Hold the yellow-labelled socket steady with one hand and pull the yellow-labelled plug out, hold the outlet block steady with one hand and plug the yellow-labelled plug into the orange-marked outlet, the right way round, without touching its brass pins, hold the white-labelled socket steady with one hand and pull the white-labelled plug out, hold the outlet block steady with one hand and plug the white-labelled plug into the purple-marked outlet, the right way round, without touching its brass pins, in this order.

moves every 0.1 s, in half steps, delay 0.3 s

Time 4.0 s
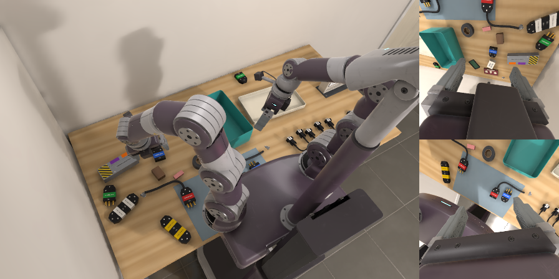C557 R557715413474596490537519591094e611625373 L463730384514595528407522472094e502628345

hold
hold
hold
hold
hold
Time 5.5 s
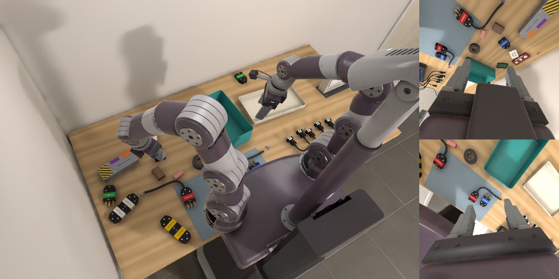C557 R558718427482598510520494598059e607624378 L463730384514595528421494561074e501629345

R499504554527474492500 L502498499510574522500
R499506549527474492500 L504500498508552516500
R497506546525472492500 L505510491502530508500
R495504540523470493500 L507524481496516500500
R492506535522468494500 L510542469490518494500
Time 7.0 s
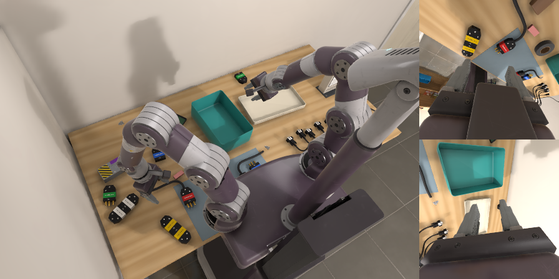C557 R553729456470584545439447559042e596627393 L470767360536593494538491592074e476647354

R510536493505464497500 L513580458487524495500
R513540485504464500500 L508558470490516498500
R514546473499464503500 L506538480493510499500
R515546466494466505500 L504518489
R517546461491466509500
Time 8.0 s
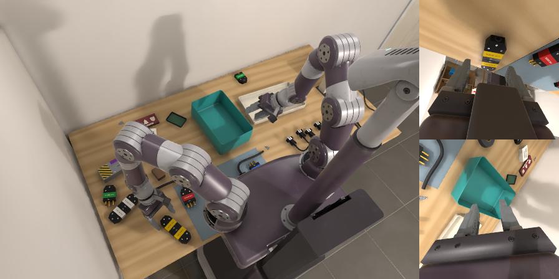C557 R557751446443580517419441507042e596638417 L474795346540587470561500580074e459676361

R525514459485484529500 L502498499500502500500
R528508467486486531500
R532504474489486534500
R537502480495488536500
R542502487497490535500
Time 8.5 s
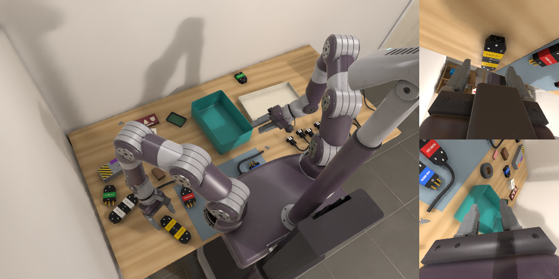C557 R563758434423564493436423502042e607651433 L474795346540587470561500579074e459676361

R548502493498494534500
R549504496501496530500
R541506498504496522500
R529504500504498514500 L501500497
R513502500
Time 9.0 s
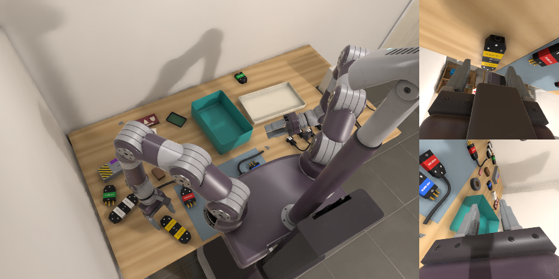C557 R575759430408535483464407500042e628668442 L474795346540587470561500579074e459676361

hold
R502500499500500500500
hold
hold
hold
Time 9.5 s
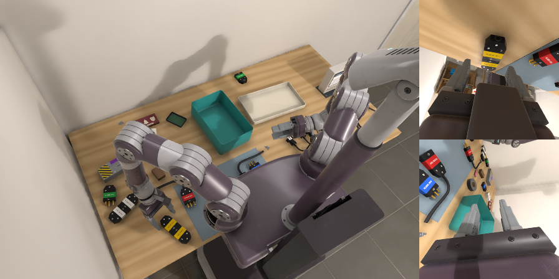C557 R580760430405527482473404497042e637676443 L474795346540587470561500579074e459676361

R499498498
hold
L501498497
hold
L501498497
hold
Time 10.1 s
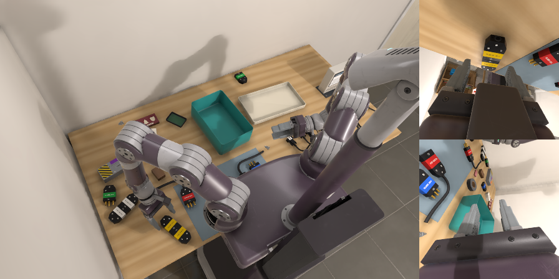C557 R580760430405527482473404497042e637676443 L474795346540587470561500579074e459676361

hold
L504510500
L508522503
L511536504
L512546506
L506544504
L503534501
L501522497
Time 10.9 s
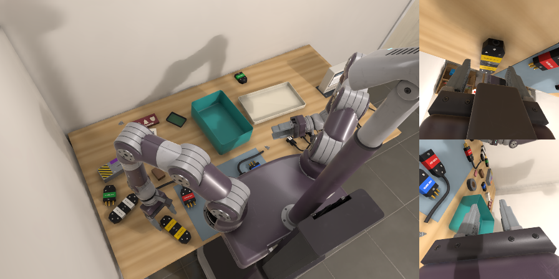C557 R580760430405527482473404497042e637676443 L476800346540587469561500579074e458681363

L501512497
hold
L502500499498502501500
L500498500498502501460
L500498500500500500460
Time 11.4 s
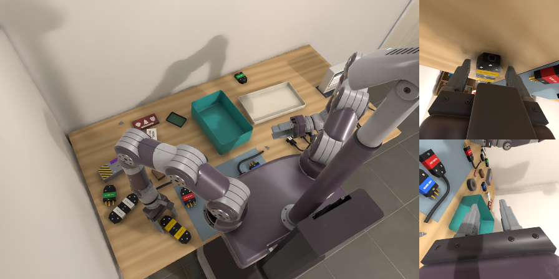C557 R580760430405527482473404497042e637676443 L476809347540587470561500579074e456689364

L501498497502498499460
L501500497500500500490
L501500497500500500490
L500500500500500500490
hold
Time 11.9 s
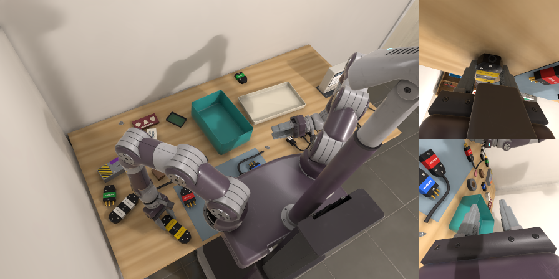C557 R580760430405527482473404497042e637676443 L477809347540586469561500579050e456689364

hold
L501500497
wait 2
R491494495 L501490497
R480492492500498500500 L501480497
R472494487 L504464500500498500500
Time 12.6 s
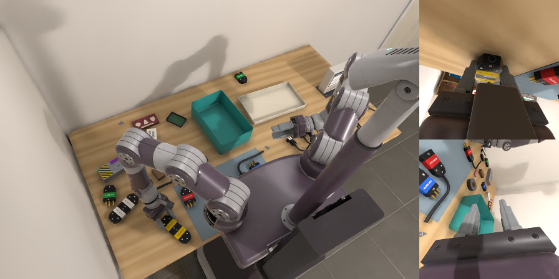C557 R580760430405527482473404497042e637676443 L476809347539586469562501579050e457689365

R464500486497498499500 L507448506500496500500
R470506488 L517438516498492496500
R480508490 L531434527497486495500
R490506494 L544436541497478495500
L554442554498472492500
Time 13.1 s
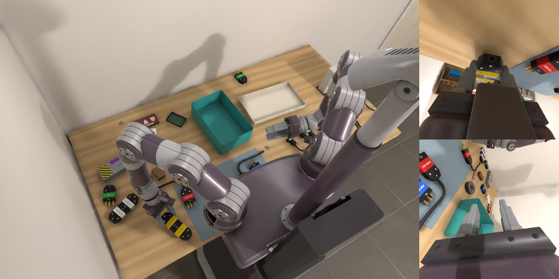C557 R573759428406527480472404498042e631675444 L477800348540587470560501580050e459682364

L563450563498468490500
L564460565497466488500
L565464567498466490500
Re499500498 L564464569498464490500e531478532
L565468567498464490500
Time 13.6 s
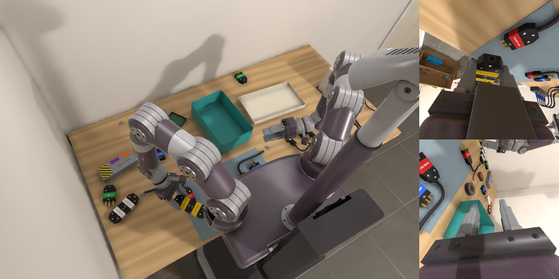C557 R571760427406527480473404498042e629677446 L491784362550583477539501592050e468668370

L563472567498466490500
L563474567498466490500
L563474567498464490500
L561478568498466490500
L561482568498466490500
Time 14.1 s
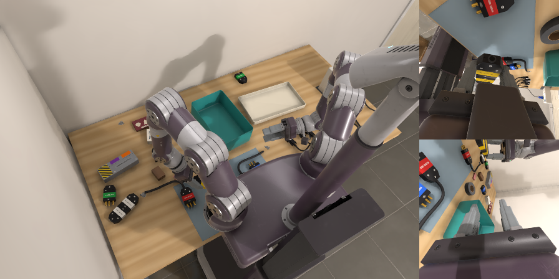C557 R571760427406527480473404498042e629677446 L509776382561579492507504600050e479662379

R499498498 L561484568498464490500
L560484566498466490500
L555486560500470491500
L547488553498472492500
L533492537499480494500
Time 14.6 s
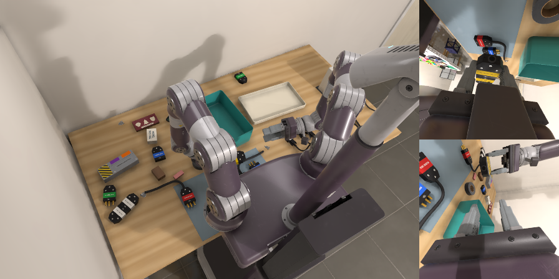C557 R571760427406527480472404498042e629677445 L526772401566575510475509596050e491660386

L520494524500488496500
L510496511
L501498502501498497500
L499498498
hold
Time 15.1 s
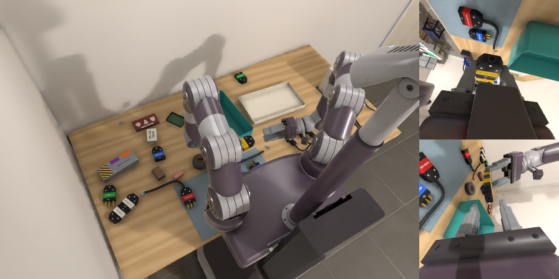C557 R571760427406527480473404498042e629677445 L536770412566572522457512590050e501659390

hold
hold
hold
R498496496
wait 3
R491500495
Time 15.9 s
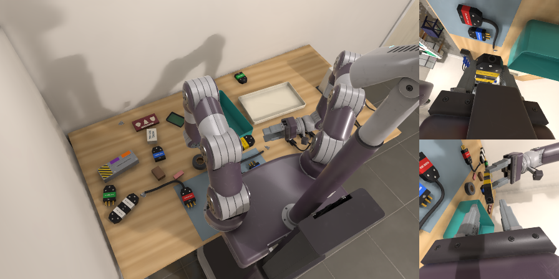C557 R571760427406527480473404498042e629677445 L536770413566572522457512589050e501660390

R480504496501502502500
R465508492
R453512489
R446512488
R445512486
R454512487
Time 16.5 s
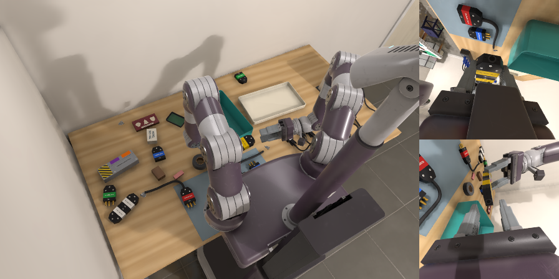C557 R566761426405526481473404498042e624679447 L536770413566572522457512589050e501660390

R466510489
R479504492
R488500494
R495500498
R499500498
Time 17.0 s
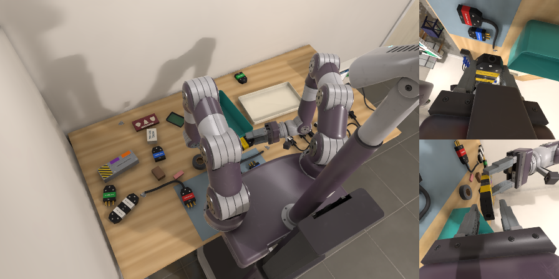C557 R553765424405526481473404498042e609683450 L536770413566572522457512589050e502660390

hold
R501498497500500500460
R499498498500500500460
R499498498500500500463
hold
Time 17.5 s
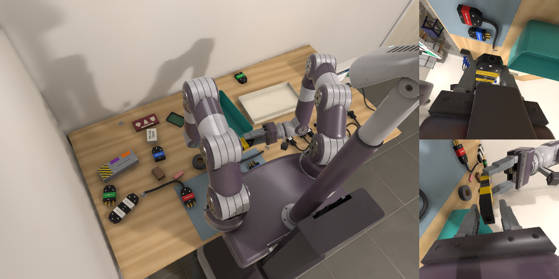C557 R551765424405526481474404498042e607684450 L536770412566572522457512589050e501660390

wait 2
R504498498 L498498496501500502500
R506496499 L496498495
R510496502 L493498494499500503500
R512496503500500500500 L490498494
R516494506 L488500493498500505500
R521494508
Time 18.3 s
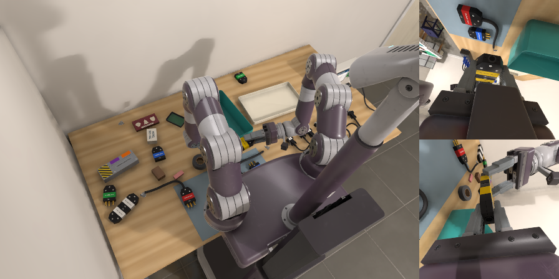C557 R551765424405526481474404498023e607684450 L536770412566572522457512590050e501660390

R525492510
R528492511 L488500493
R524492509
R519492507
R520492510
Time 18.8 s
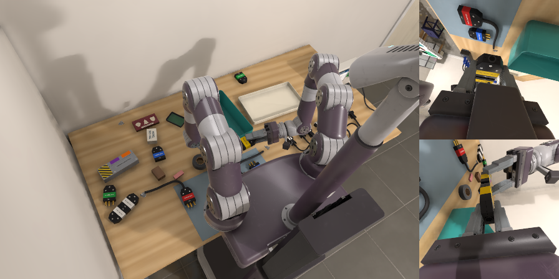C557 R554765425405526481474404499023e611683450 L536770412566572522457512589050e501659390

R523492511
R520492510
R517492507
R510494502
R504498498
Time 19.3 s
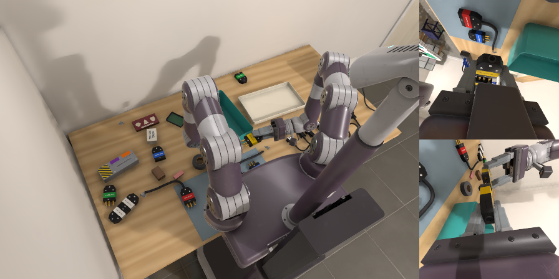C557 R561763428405526481474404499023e618681449 L535770412565573521457512589050e501659390

hold
R499498498
L498498496
R507494501 L492498488501504502500
R513490505 L483500477501510502500
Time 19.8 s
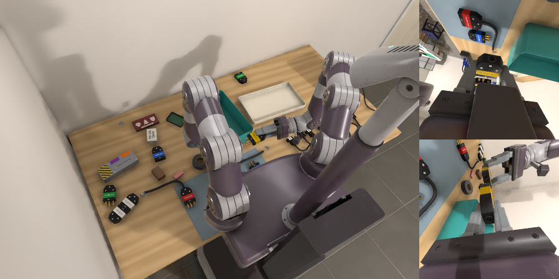C557 R563762429405526481474404499023e621680448 L535770412565573521457512589050e501659390

R511482508504496500500 L468504460502518504500
R502474510508490498500 L456508445503524505500
R484464508512484497500 L447512435503530507500
R466452503515480495500 L439516427503536507500
R449446500517478494500 L435518424503538507500
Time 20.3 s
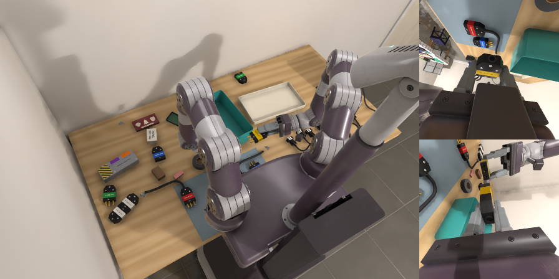C557 R565759431406527480473404496023e622677447 L530770406565574516466510593050e497659388

R441444497519476493500 L437518424502536508500
R440444495522474494500 L437522424502536510500
R440444495522474494500 L437524424502536510500
R441444497520474495500 L438528425502536510500
R440444500520474495500 L438532425502538510500
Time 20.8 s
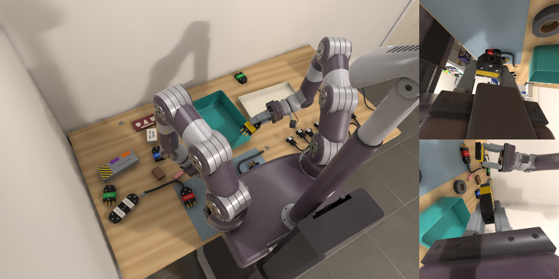C557 R553746432414538466470408474023e607659441 L513775386563578499497504600050e484661381

R447450501518478496500 L436534426502536508500
R456456501516482497500 L436536426502536508500
R469468499513486498500 L436538426501538511500
R481478498508490498500 L438542430501536511500
L443548436502534510500
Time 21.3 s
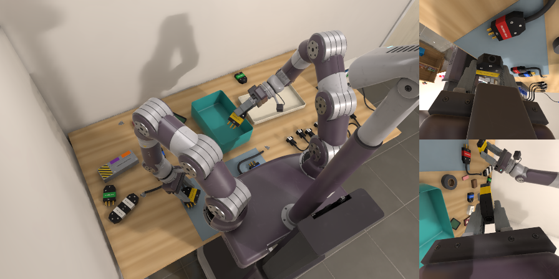C557 R537732432426550455473417451023e592644427 L494784366554582483530500595050e471666373

R500496500 L451554444502530508500
L462558458501522506500
L476558472501516506500
L489548485
L497536495
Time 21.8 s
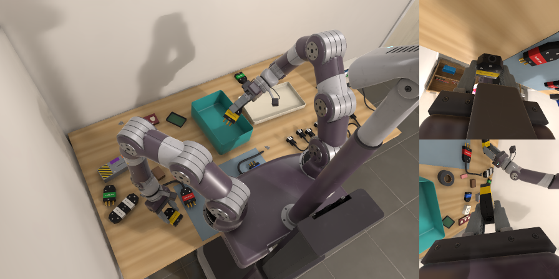C557 R533728432429553454475420445023e589641423 L479797349542586471557500582050e460677365

L502522499
L503510501
L502504499
L502500499
hold
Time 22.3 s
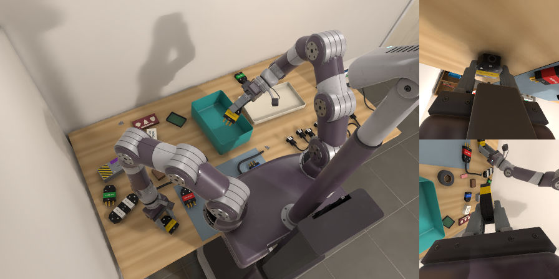C557 R533728432429553454475420445023e589641423 L476808347539587469561501580050e457688364

L502498499
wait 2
R504498500
R507498501 L504498500
hold
L502498499
Re500502500 Le494502505
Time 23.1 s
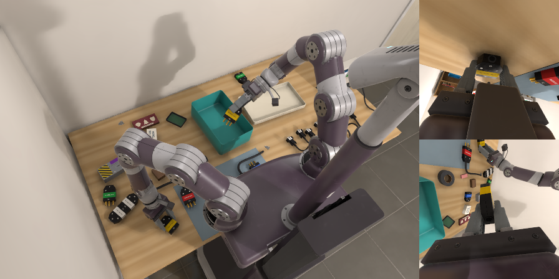C557 R533728432429553454475420446023e590641423 L476808347538587469561501580050e457689364

hold
L502500499500502500525
hold
hold
hold
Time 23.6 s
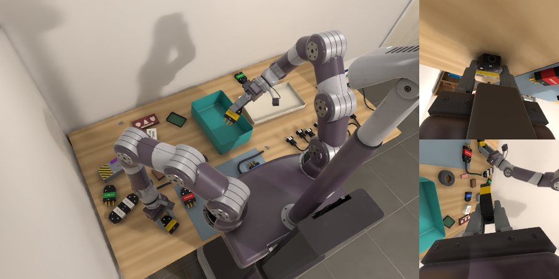C557 R533728432429553454475420446023e590641423 L476808347538587469561501579050e456689365

L502492499
L502484499
L501470502
L498452505
L501438515
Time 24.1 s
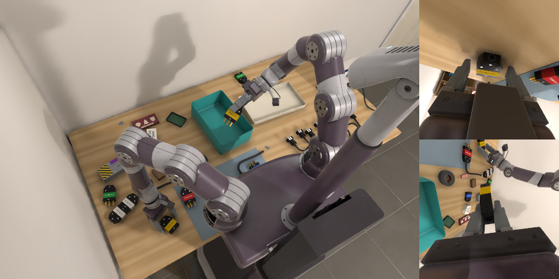C557 R533728432429553454475420446023e590641423 L476808347538587469561501579075e456688365

L506428531
L513430545500500500514
L520440552
L522454547
L516470534
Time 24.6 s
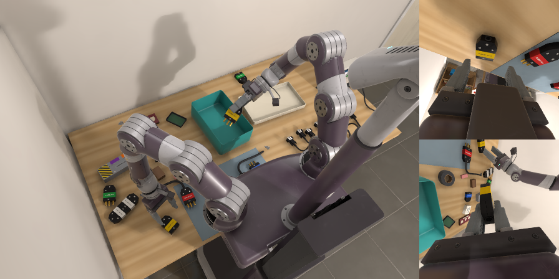C557 R533728432429553454475420445023e590641423 L476792352537587469561502579075e461675366

R501498497 L510484517501498497500
L505492506
hold
hold
hold
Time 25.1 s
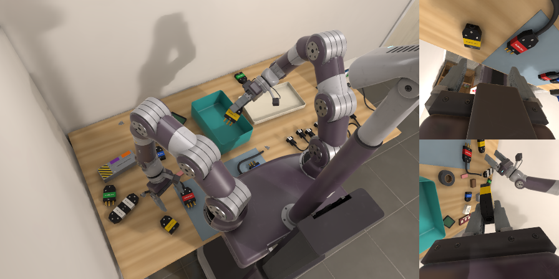C557 R533728432429553454475420446023e590641423 L480784362538587469561502579089e469665372

B503503500
B510510499
B519520498
B528529497
B535536497
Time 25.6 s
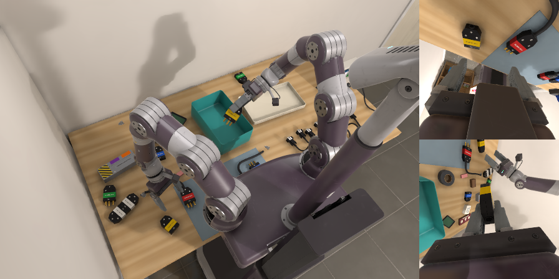C557 R533728433429553454476420445023e589641423 L480783362538587469561502579089e469665373

B539540497
B539540496
B536537496
B531531497
B523523498
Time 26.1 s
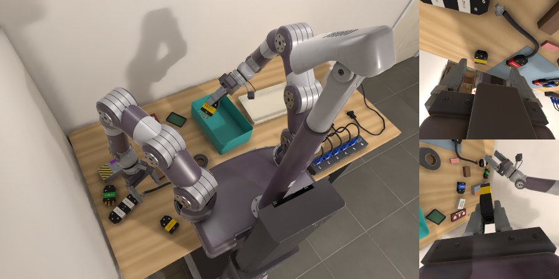C557 R508728441429553455474420446023e568642430 L454784371538587469562501579089e447665380

B513513499
hold
hold
hold
hold
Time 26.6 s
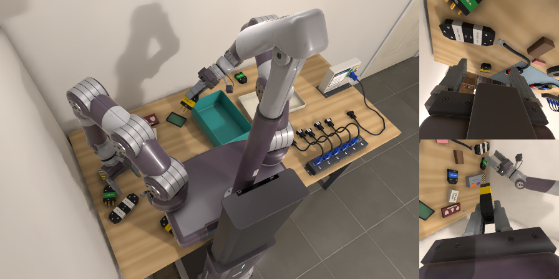C557 R491728446428554455474420446023e549641436 L437784377538587468562501578089e427665388

hold
hold
hold
hold
R495502498503496501500 L507498501503496501500
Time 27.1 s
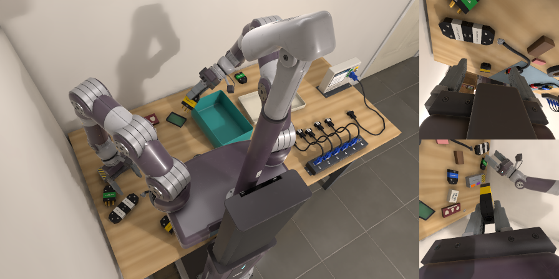C557 R492728446428553455474420446023e548642436 L438784377538587468562502578089e427665388

R479508499507492501500 L509498509505490502500
R464516499514486502500 L511500519508482503500
R451524499520482504500 L512502525512476503500
R439528498522478505500 L509504529514470507500
R433532499525476506500 L507504532515466508500
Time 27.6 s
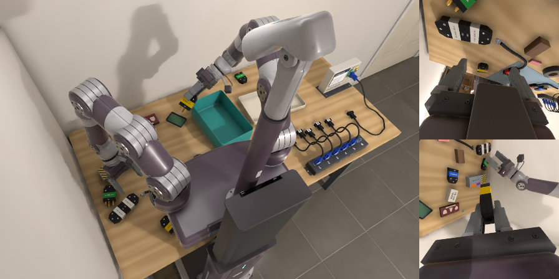C557 R489730446430555454477422442023e547642436 L439784378538588472558500581089e427664387

R431534500526474508500 L498504532514466511500
R431538500526474508500 L489504532511468515500
R436550501525478506500 L482506526509468518500
R444562502522480505500 L478506519505468520500
R455568499518484505500 L473506513501468520500
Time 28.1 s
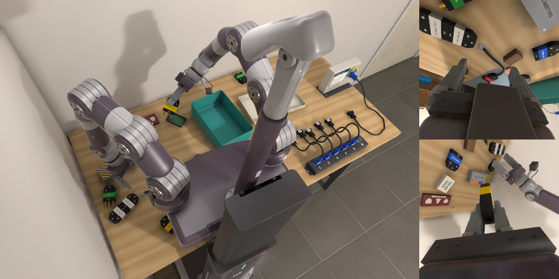C557 R471739446439562451497437423023e533650439 L440785387536593494532493594089e428663385

R467568500515488504500 L471506505496470520500
R480554501510492502500 L471506499492472521500
R489534501505496502500 L471506496491472522500
R497516499 L470506497490472525500
R502502499 L467504500490474525500
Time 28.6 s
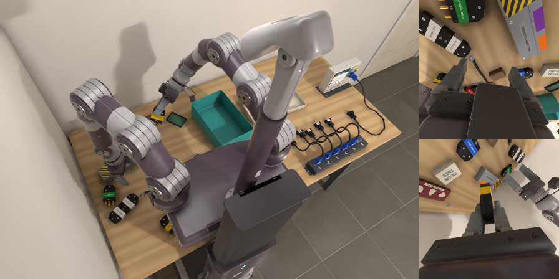C557 R457757447445569452513450414023e520664442 L432788391518598503504496600089e430662384

L463504506493474528500
L459504513498474528500
L459500517498476528500
L459498517496476529500
L461498516494476529500
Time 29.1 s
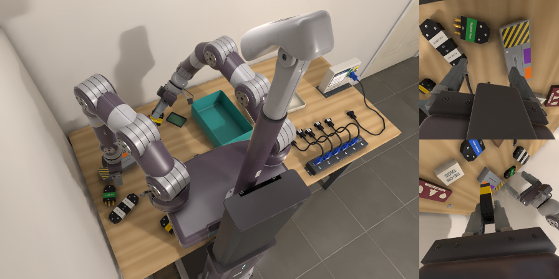C557 R456760447445569453514452413023e518668442 L422790392494600497478502597089e431662389

L466496512491476528500
L471496509490476525500
L479496508486476522500
L486496509485476520500
L494498512488476517500
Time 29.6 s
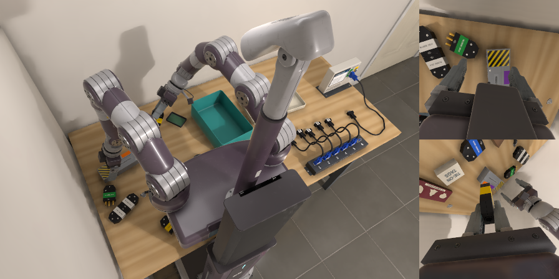C557 R456760447445569453514452413023e518668442 L410790396470595487455498589089e434665397

L499500512492482511500
L502500508494490507500
L504498503497496504500
hold
L502498499500500500500
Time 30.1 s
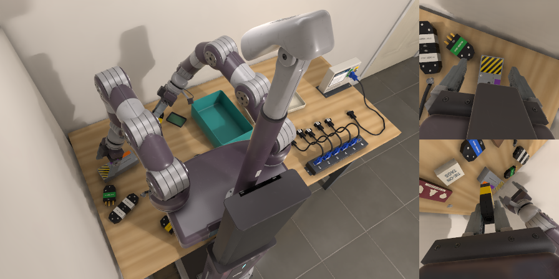C557 R456760447445569453514452413023e518668442 L407790399462587470438500578089e438670406

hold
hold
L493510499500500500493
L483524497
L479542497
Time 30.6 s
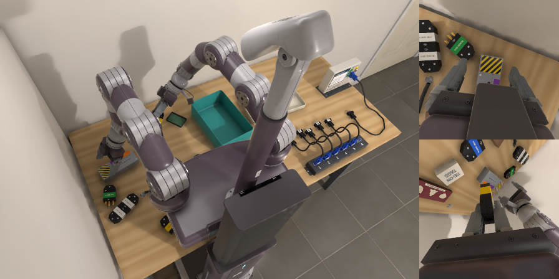C557 R456760447445569453514452413023e518668442 L407789399461587469437500578089e439671407

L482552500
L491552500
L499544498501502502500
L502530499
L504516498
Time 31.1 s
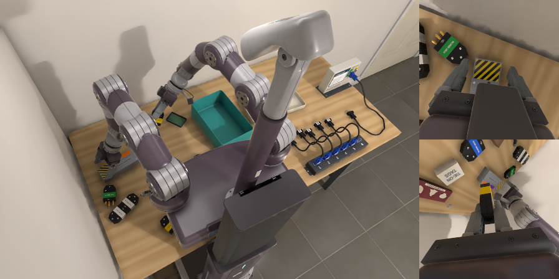C557 R456760447445569453514452413023e518668442 L403800399462587468437501577082e435680408

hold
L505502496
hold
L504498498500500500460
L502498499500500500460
